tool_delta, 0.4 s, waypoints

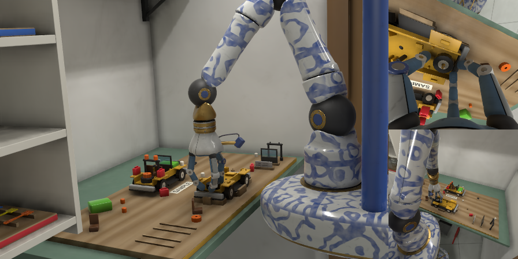R 14 409 1276, 1 100 1, -60 1 -80, 44, tips 0 -56 147, 14 9 146, -14 8 146. Base. Camera 471, -1 20 98, 100 6 0

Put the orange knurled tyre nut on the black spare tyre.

R500500483500500500501t500500500i499500500m500500500 B500500500
